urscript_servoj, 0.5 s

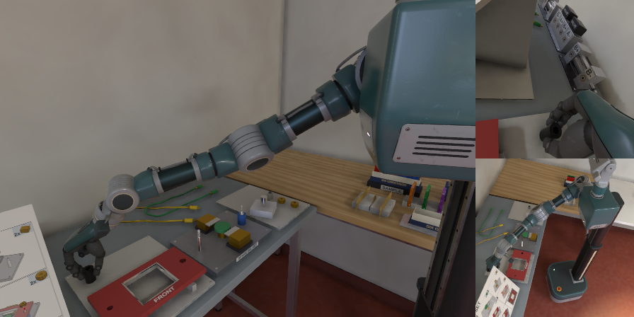R joints 55 -5 -62 36 36 -42 15, 692 111 27, 1 -1 -100, 90 44 0, 15, tips 15 30 124, 24 61 126, 5 60 125, -10 42 57, -22 41 51. Torso joints 855. Base. Camera 185 488 477, 29 -91 -31, -95 -30 -1
servoj([0.9657, -0.0799, -1.0771, 0.6337, 0.6237, -0.7349, 0.2665])
rq_move(214)
set_thumb([0.015, 0.030, 0.124])
set_index([0.024, 0.061, 0.126])
set_middle([0.005, 0.060, 0.125])
set_ring([-0.010, 0.042, 0.057])
set_little([-0.022, 0.041, 0.051])
set_torso([0.855])
set_base([0.000, 0.000, 0.0000])

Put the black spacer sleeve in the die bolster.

servoj([0.9794, 0.0263, -1.1413, 0.8399, 0.6708, -0.8228, 0.3174])
rq_move(254)
set_thumb([0.017, 0.049, 0.118])
set_index([0.022, 0.051, 0.123])
set_middle([0.005, 0.052, 0.121])
set_ring([-0.010, 0.043, 0.056])
set_little([-0.022, 0.042, 0.050])
set_torso([0.854])
set_base([0.000, 0.000, 0.0001])
